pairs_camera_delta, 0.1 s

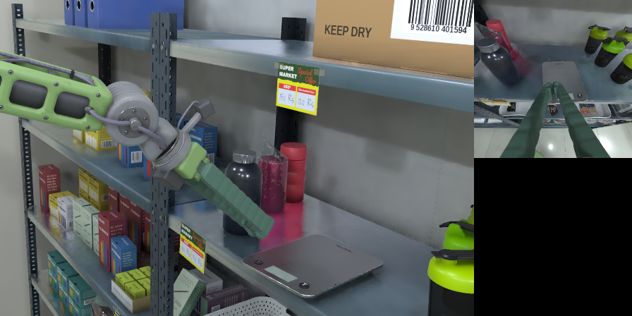R 35 115 969, 60 56 57, 65 7 -75, 0. Camera 1844, 4 -96 -26

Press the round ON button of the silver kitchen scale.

position x=+4 y=+3 z=+2 rotation rx=+2.5 ry=+1.5 rz=+2.4 grip=+1
